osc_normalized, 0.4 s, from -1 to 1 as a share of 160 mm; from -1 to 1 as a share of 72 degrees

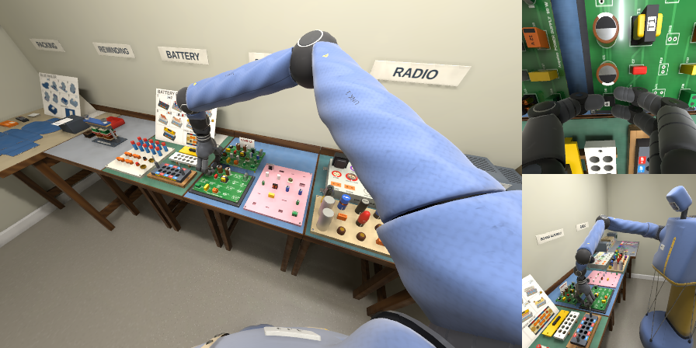R 820 150 838, -1 -1 -100, -84 54 0, 11, tips 0 -18 159, 15 16 160, -15 15 160. Base. Head -7 43. Camera 140 -12 1425, 72 -9 -69, -12 -99 0

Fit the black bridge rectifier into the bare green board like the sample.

[0.000, 0.000, 0.000, 0.000, 0.000, 0.000, 0.60, 0.000, -0.063, 0.000, 0.000, 0.056, 0.000, 0.000, 0.064, -0.002, 0.000, 0.000, 0.000, 0.000, 0.000]
